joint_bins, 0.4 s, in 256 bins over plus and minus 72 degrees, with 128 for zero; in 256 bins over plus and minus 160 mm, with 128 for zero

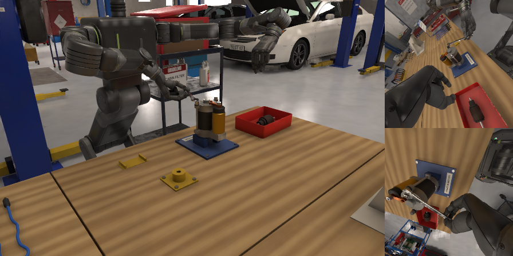R joints 89 25 -105 138 -147 65 73, 340 66 996, 59 79 -16, -6 -16 -99, 0, tips 15 40 123, 24 54 124, 6 54 124, -10 43 56, -22 42 51. L joints 91 50 -77 62 120 -93 -76, 520 314 1071, 0 0 -100, 5 100 0, 10, tips 15 -29 124, 15 -65 125, 6 -43 74, -10 -40 66, -21 -39 60. Torso joints 323. Base. Camera 1147 -740 1312, -64 66 -39, 72 69 -2

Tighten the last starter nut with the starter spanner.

128 128 128 127 128 127 128 0 128 128 128 128 128 128 128 128 128 128 128 128 128 128 128 128 128 128 128 128 128 128 27 128 128 128 128 128 128 128 128 128 128 128 128 128 128 128 128 128 128 128
